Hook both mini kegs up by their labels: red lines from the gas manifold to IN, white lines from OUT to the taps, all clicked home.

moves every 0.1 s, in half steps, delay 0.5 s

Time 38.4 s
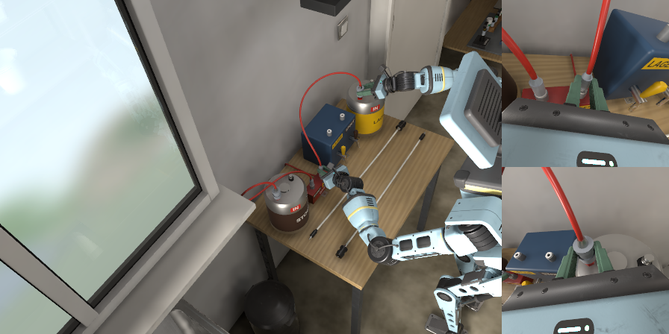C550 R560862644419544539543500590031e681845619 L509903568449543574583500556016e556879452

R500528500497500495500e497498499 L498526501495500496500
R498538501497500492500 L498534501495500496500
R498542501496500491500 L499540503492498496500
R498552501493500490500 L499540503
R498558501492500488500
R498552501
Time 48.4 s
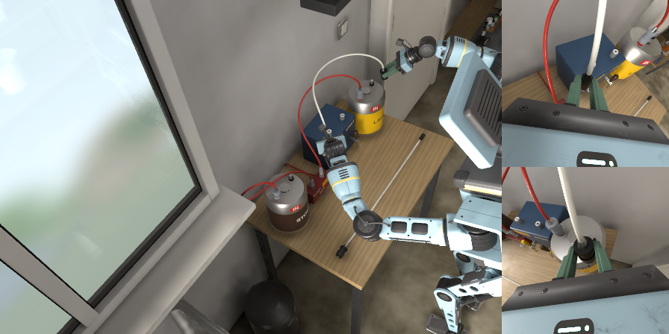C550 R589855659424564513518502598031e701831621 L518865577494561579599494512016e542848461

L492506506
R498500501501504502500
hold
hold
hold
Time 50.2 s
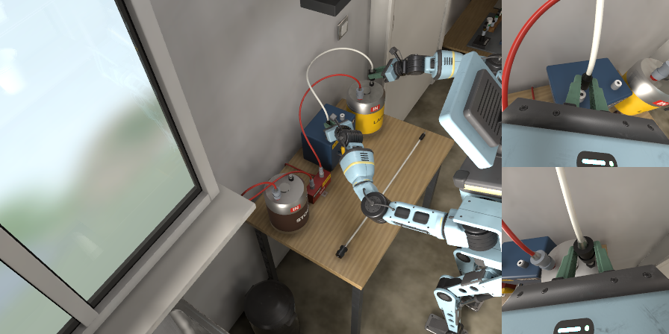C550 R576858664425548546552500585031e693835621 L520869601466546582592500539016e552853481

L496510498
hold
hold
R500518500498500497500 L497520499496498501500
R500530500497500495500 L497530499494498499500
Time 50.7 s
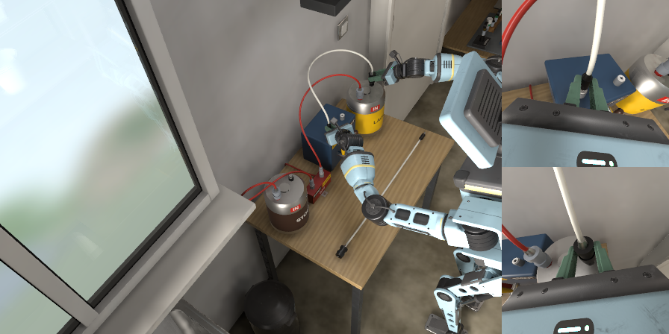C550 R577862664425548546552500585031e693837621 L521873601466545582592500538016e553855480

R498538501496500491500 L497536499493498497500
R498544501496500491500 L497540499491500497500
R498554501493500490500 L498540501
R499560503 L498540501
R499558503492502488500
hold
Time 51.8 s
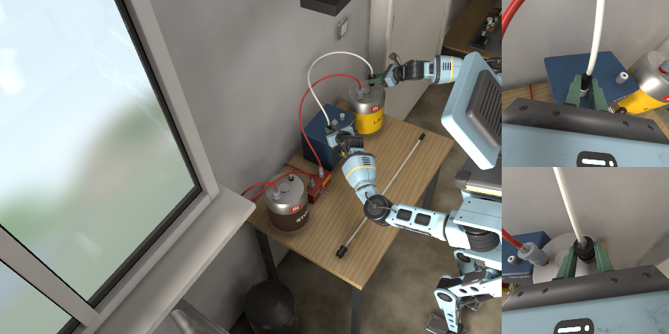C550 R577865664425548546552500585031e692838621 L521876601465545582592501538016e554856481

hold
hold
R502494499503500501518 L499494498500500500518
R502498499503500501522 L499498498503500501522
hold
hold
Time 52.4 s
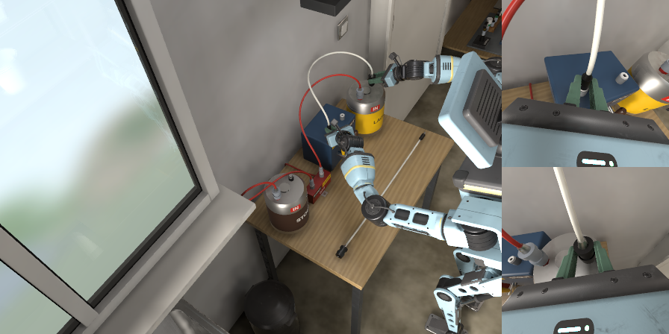C550 R577865664426549545552501585031e693838621 L521876601465546582592500539016e553856480

L498504501
R502504499 L501502497
R513498491 L508496483497500499500
R528492481501498494500 L511490463494502502500
R545490467504490485500e544474501 L519488432486506505500
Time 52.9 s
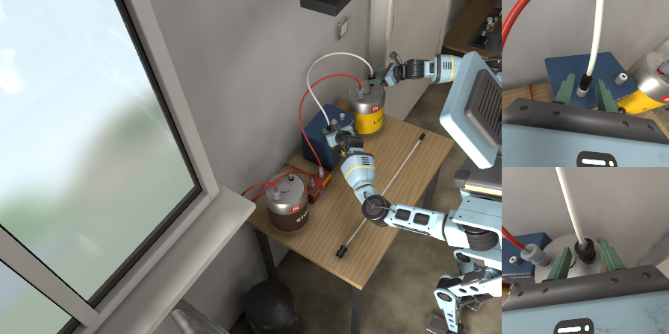C550 R577864664425548546552500585053e693838621 L521875600466545582592500539038e553856480

R558490454507484474503 L526490406476510507523
R565498446508478466500 L526498388465516509500
R564510445509474460500 L523510381456520510500
R562522446511472459500 L518520377452520511500
R560530445510472457500 L515528376450522512500
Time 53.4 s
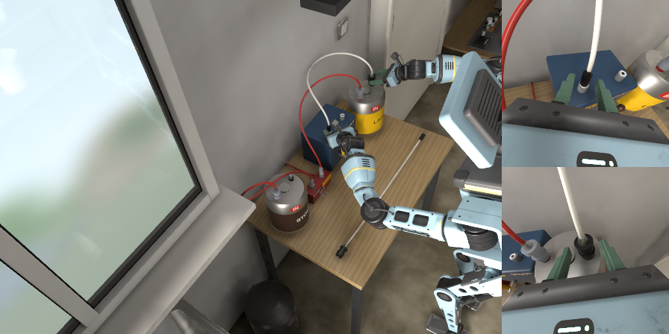C550 R579864662426549546552499585053e696837621 L522874597466546582592501538038e551856476

R557538445511474456500 L511534374450522512500e478460435
R553544447511474456500 L507538375450522512500
R552548448511472456500 L505544376448522513500
R550550449510472457500e500492500 L504548377447522511500
R547554451510474457500 L499550377449520510500
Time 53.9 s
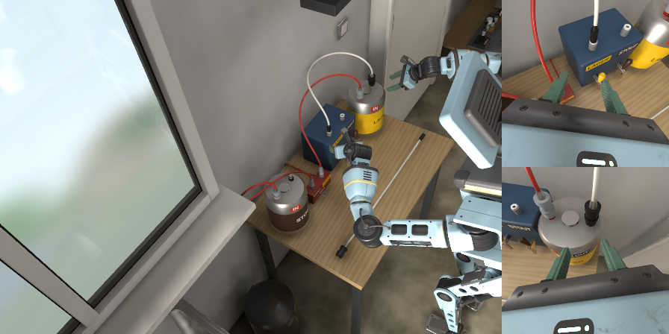C550 R596864649436567537531478593056e708830620 L528874568471568567596518523061e541850455

R543556456513474458500 L496552380450520512500
R541562458511472456500 L494556381450522512500
R540562459510474457500 L494558384450520512500
R538562460511474459500 L490562386450520512500e502496467
R535564462513474458500 L488566390450520512500
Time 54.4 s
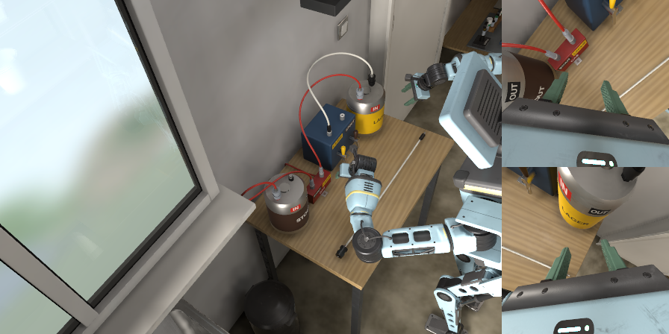C550 R611876635457585532495462592056e711829620 L531884534473589536594532492061e537842439

R530566465513474458500 L484568402455518511500
R528568469510474457500e443514502 L483570417461516510500
R522570475511476459500 L485560442471512507500
R517568482511476463500 L489542466482508505500
R511558488507482471500 L495522486489504502500
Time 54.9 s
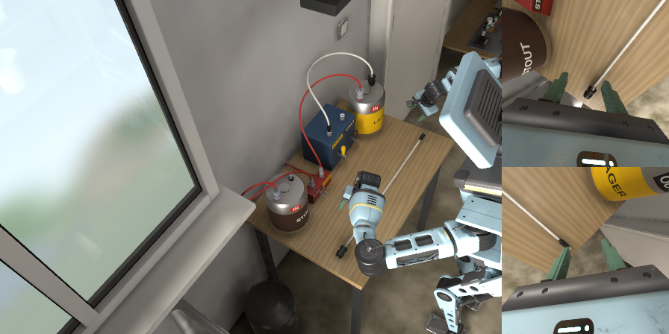C550 R622892623484592535458461582056e705831621 L529899502466594499586531460061e538841427

R504540495504488481500
R502520499 L500500500
R502508499
R500502500500500500500
hold
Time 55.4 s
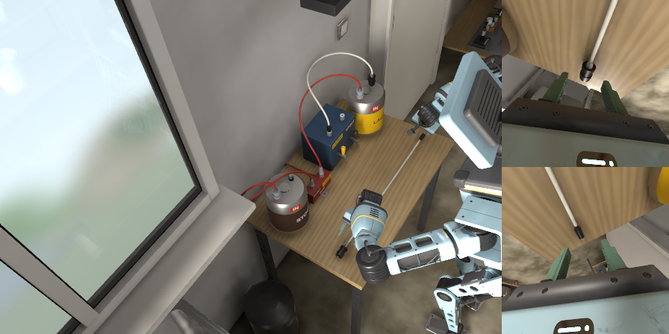C550 R628910616509589545428475565056e690837621 L526914483458587475578521441061e539845424

R499502503499500498482 L498502501500500500490
R501508509496502493500 L493510497498500497500
R504520517489502488480 L486520493496500493490
R507534524485502481500 L478534486494500492500
R510542529484502480500 L476542482494502492500
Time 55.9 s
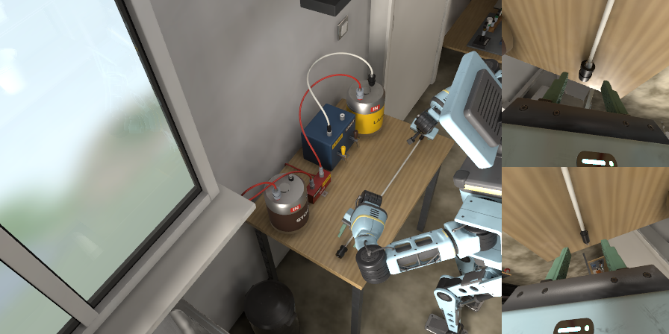C550 R629916615515587547422481560056e686839620 L526915483457587474577520440061e539845424

R511546524490500485500 L479546483
R511542517496500493500 L485542486499500498500
R507530510 L493530490
R503518505e497502499 L498518497
R501508502
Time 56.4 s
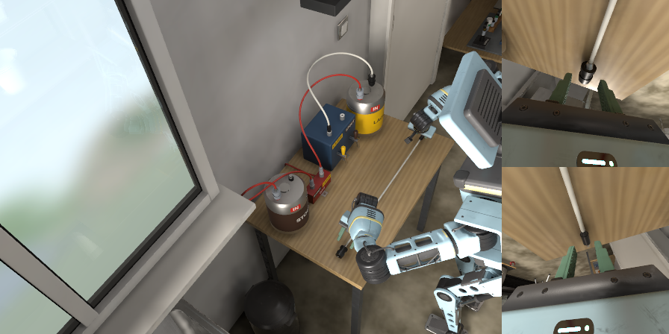C550 R630920619523588541422491562034e684841620 L523919481461587471578515439048e539846424

hold
hold
R500500500500500500466 L500500500500500500460
L500500500500500500460
L500500500500500500460
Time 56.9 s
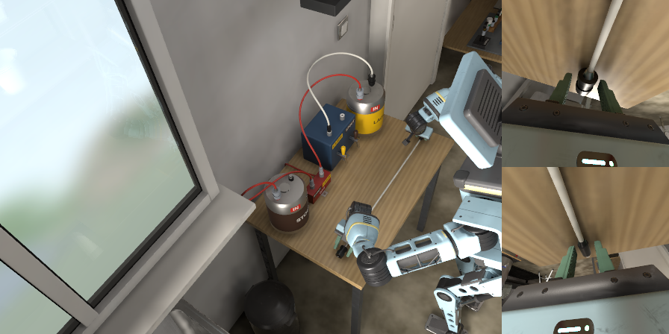C550 R632929623530588536422500563034e682844619 L520928478463588470578512439048e540850424

L500500500500500500467
hold
hold
R498486497496502508500 L501484502508498497500
R496468493490504514500 L505462504517496493500e500474468
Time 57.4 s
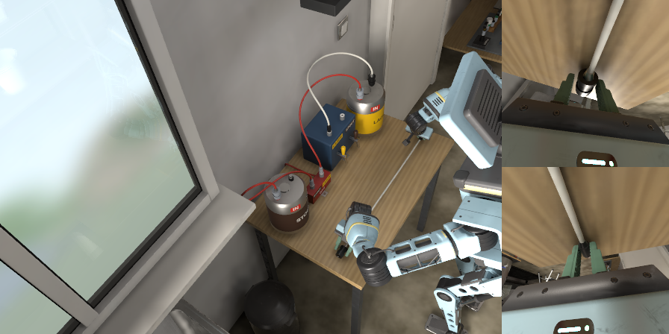C550 R632929623530588537422500562017e682844619 L520928478463588470578512439033e540850424

R494440492484508526500 L506432506529492490500e504458445
R494420487476512536500 L506412506538488484500
R489406488472516541500 L501396504545484481500
R482402491470518542500 L495390503549484479500
R471402496469520543500 L485388510549482479500
R458404499470520542500 L476392518547480480500
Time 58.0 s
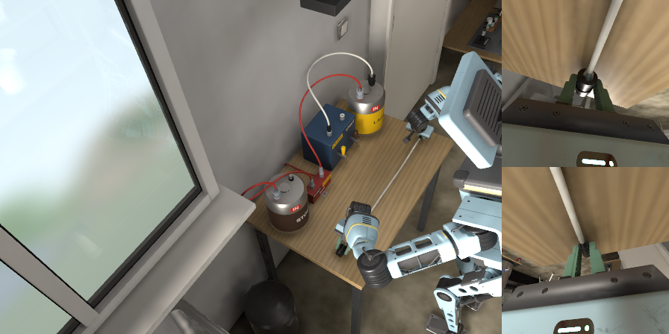C550 R631927623527590534423499563016e685842620 L520926478465590473579513440031e540847420

R445406504471520539500e527478497 L466394528547478480500
R431408508471522539500e512480499 L458396538547478480500
R417412510470522542500e496488501 L452402547547478480500e501482497
R406418511472524541500 L448408555546476479500
R395424508474526540500 L447416565544474483500
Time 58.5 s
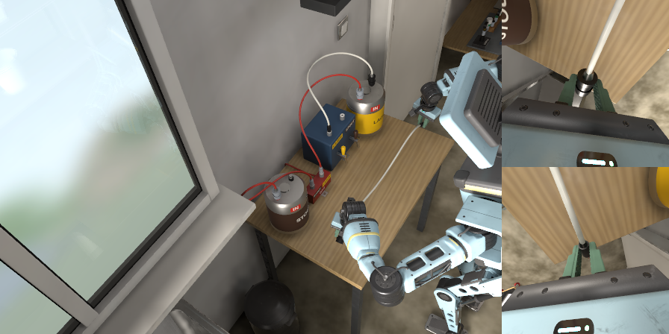C550 R628904620497599511433490574016e707833621 L520901479480598506588520457031e545836400

R387438504476530536500 L448430574542472484500
R379450500480534535500 L449442582540468488500
R372460497483538536500e437502504 L450454587538462489500
R371472498485540534500 L452468590535460488500e481504547
R371482498487540531500 L451480591532460490500
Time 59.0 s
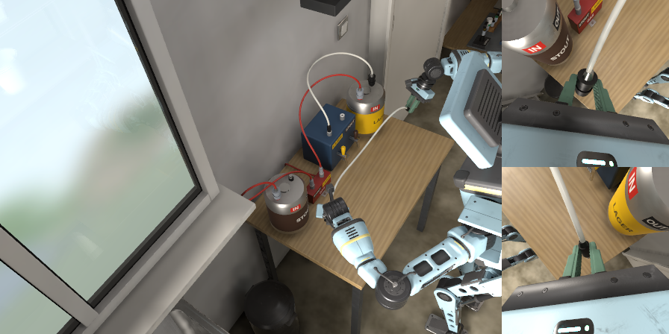C550 R611879621460591488453491588016e708829620 L510874489492589545598516485031e547831396

R369496502492542527500 L445490590529458497500
R372504507498542523500 L440504586523458502500
R383508509506542520500 L442508575517458508500
R397508509511540517500 L447510565511460512500
R428508508512532514500 L461510546509470513500
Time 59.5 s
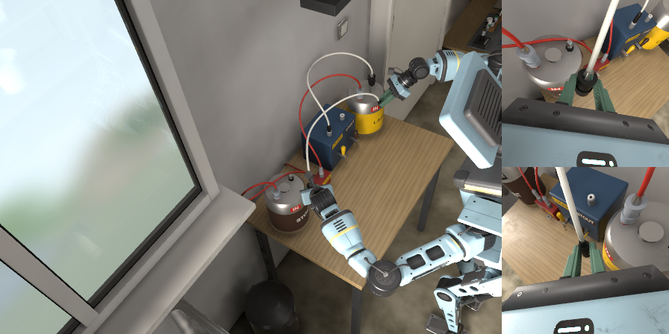C550 R576864621427568490487501599016e693830621 L495858513482567573597501523031e542833407

R456504506511522509500 L476508528507478510500
R479504502508512504500 L489506512
R493502500 L497500502499494503500
L500500500
hold
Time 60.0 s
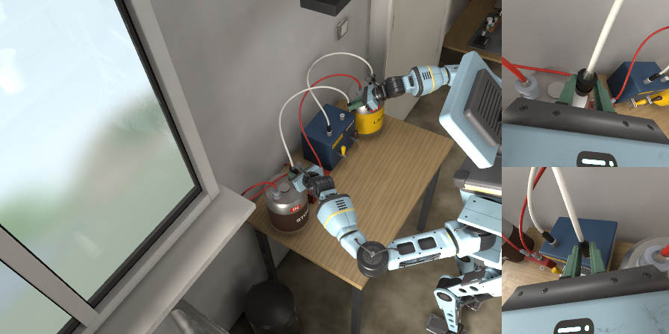C550 R543864622416551519523503597016e667835616 L479857534452550572582497557031e537836425

hold
hold
hold
hold
hold
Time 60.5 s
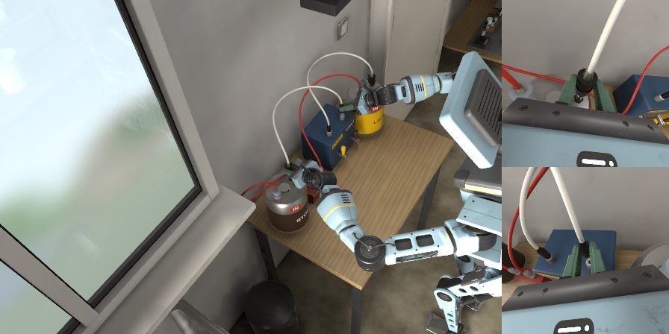C550 R537865623417546530533500594016e660838613 L475858538442545567576500565031e537839430

hold
hold
hold
hold
hold
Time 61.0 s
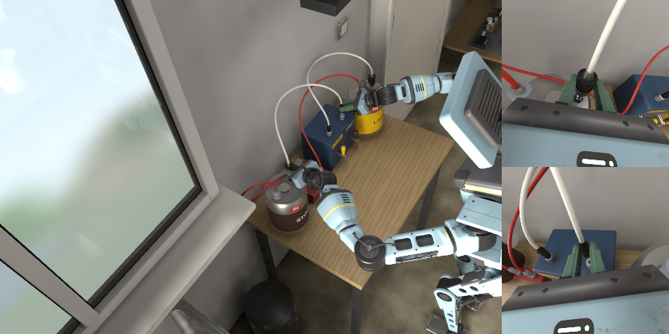C550 R537865623417547530533500594016e660838613 L476858538442546567576500565031e537839430

hold
R503504501 L501506497501500502500
R504510499 L501514497
R504516499 L501520497e500504493
R502520499 L501522497
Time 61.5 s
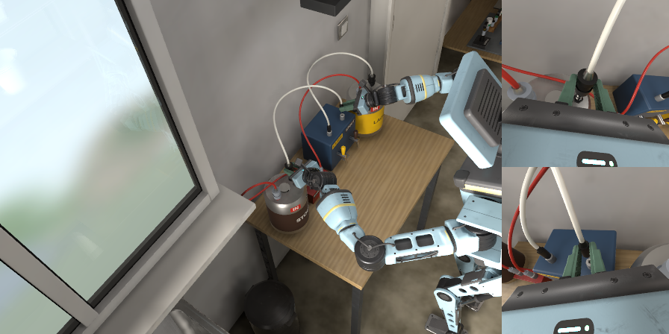C550 R537865623417547530533499594016e660838613 L476858538442546567576500565031e537839430

R503522501 L501524497
R500516500 L500520500
R500514500 L500516500
R500512500 L500518500500500500500
R500510500 L500520500
hold
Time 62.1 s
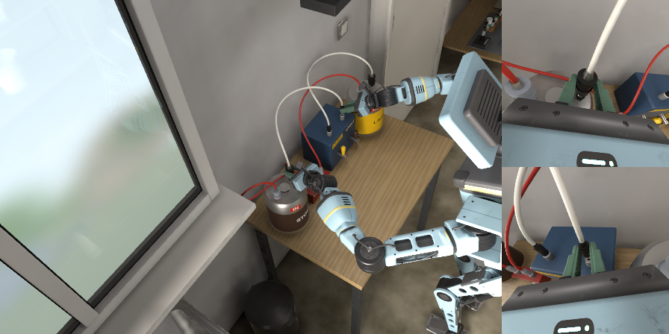C550 R538868623417547530533500594016e661841613 L476862537442545568576500565031e537840429

hold
L499512503
R500508500 L499504503
hold
hold
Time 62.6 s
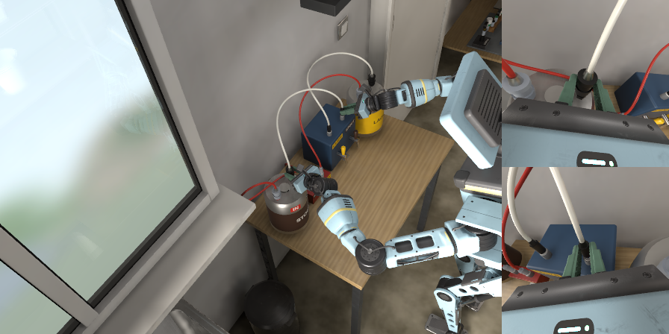C550 R538870623416546530533499594016e661843613 L476864537441542569576500565031e538842429

R500504500 L500510500
L499514498
L499516498
hold
hold
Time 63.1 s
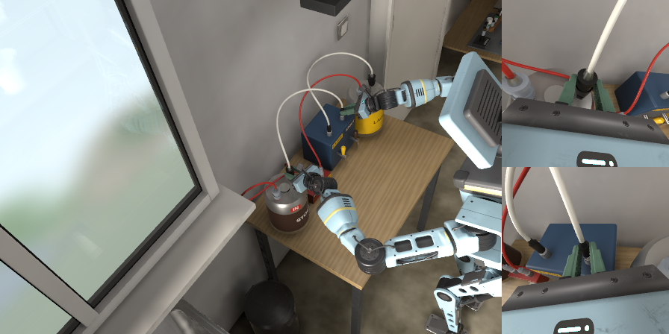C550 R538871623416546530533499594016e661843613 L476864537441544568576500565031e537841429

R500506500 L501508497
R500514500499500498500e496496498 L499516498496500498500
R500524500498500497500 L499528498495500496500
R500532500497500492500 L497538499494500494500
R500540500 L497546499493500493500
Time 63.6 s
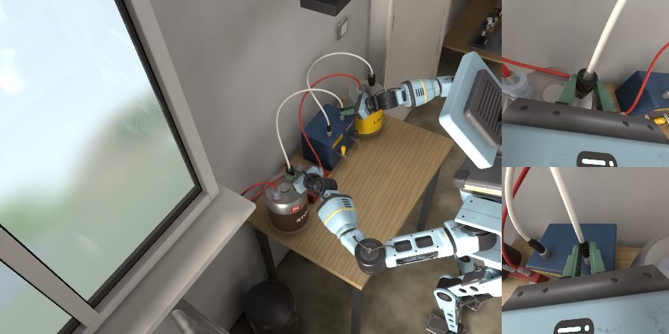C550 R538871623416546530533500594016e661843613 L476865538441543568576500565031e538842429

R499538498 L497550499490500492500
L496558501
R497532499496500491500 L496552501490498492500
hold
hold
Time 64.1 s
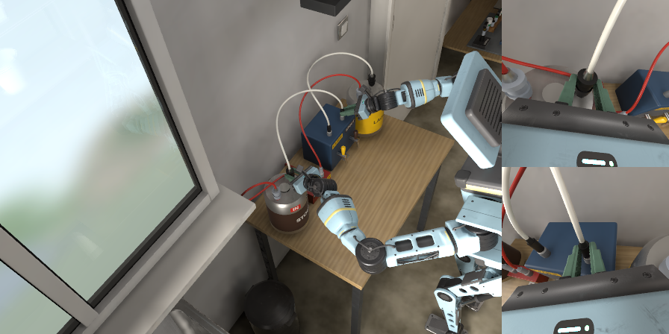C550 R538873623417547529533500594016e661842612 L476867538442544568576500565031e538843430

hold
R500512500499500496500 L497522499497500495500
R500494500501500497500 L498496497499500498500
R500490500501500497500 L498490497499500498500
L498490497502498499500
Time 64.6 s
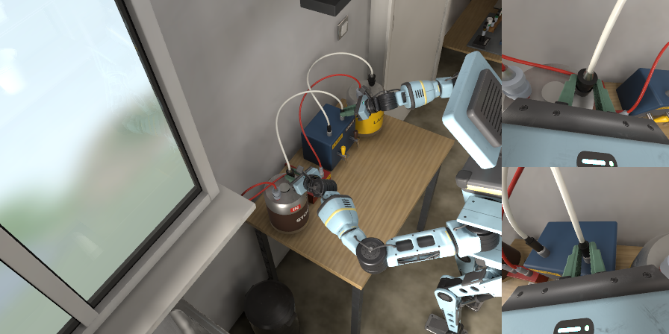C550 R538873623416546530533500594016e660843612 L476868538442545568576500565031e538843431

hold
R502490499
hold
L498490497501500502500
R502492499501500504518 L498492497501500502518
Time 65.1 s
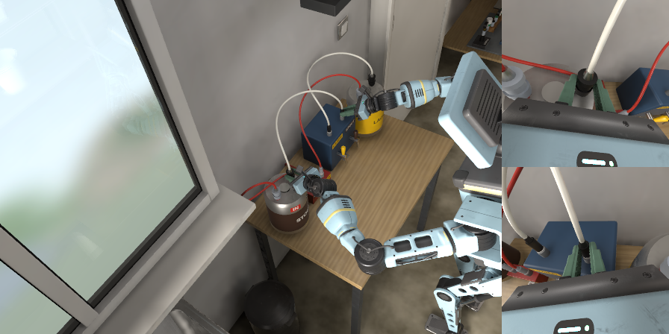C550 R538873623417547529533500594016e661843613 L476868538442545568576500565031e538843430

R502496499 L498496497
R505518497500500500512 L499500498501500502519
L500512500
R502508499 L502502499
R514496495 L509496489
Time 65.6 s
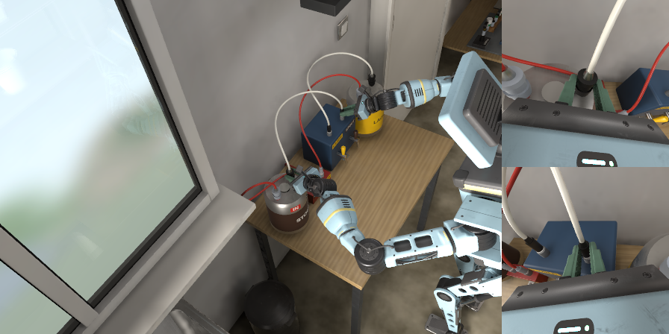C550 R538872623417547529533500594019e661842613 L476868538442546568576500565031e538843430

R529488490 L520486477e501490470
R546476483 L532476462e504486452
R558470478 L540470452e507484442
R562468477 L545470448
R556470479e548480518 L541470453
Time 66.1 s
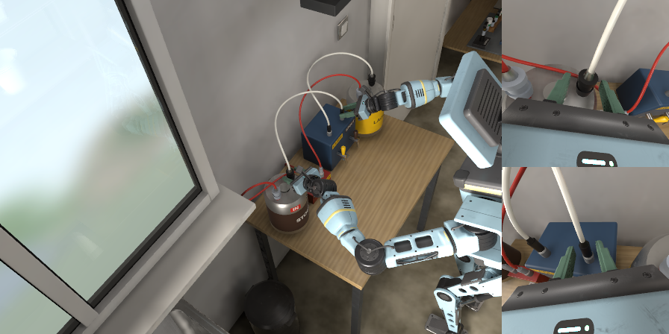C550 R538872623416546529533500594038e661843613 L476867537442545568576500565053e538843429

R543480485 L530482465
R526488492 L515490480
L506494494
L502500499
hold
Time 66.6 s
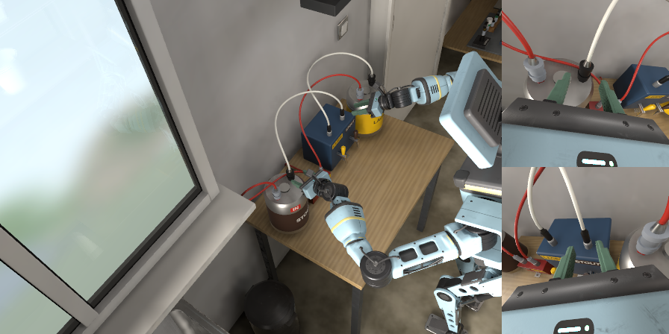C550 R552865618416546530533500594038e673841617 L485860526442544568576500565053e540840417

hold
hold
hold
hold
hold
